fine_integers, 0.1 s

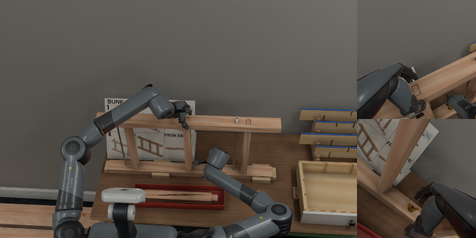R 605 -247 94, -1 0 -100, 100 1 -1, 69, tips 17 4 124, 27 90 125, 6 90 125, -13 40 66. L 636 -132 355, -1 -32 -95, -100 1 1, 51, tips 17 -18 124, 27 -85 125, 6 -85 124, -14 -43 56. Base. Camera -587 -267 1692, 68 9 -73, 9 -100 -5
60510,-24746,9401,-22050,-22234,53,6937,1664,374,12369,2747,8959,12472,560,8962,12503,-1311,4024,6626,63585,-13193,35455,20310,-20557,3211,5090,1719,-1801,12371,2708,-8545,12464,560,-8537,12445,-1357,-4283,5602,0,0,0

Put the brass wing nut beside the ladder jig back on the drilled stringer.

62860,-24908,8477,-22107,-22291,95,6917,1659,402,12371,2777,9021,12473,560,8976,12509,-1325,4010,6624,63558,-13182,35445,20321,-20537,3190,3634,2110,-4931,11550,2909,-7045,12343,260,-6838,12143,-1341,-4240,5639,18,-1,3
